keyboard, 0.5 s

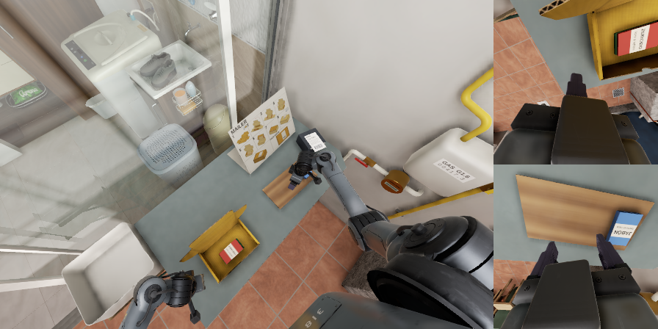R 243 916 370, 0 100 -1, 49 1 87, 77. L -195 872 -73, 0 100 0, 97 0 26, 0. Base. Camera 1894, 0 89 45, 100 0 0

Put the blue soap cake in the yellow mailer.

R> d71 f7 w83 e15
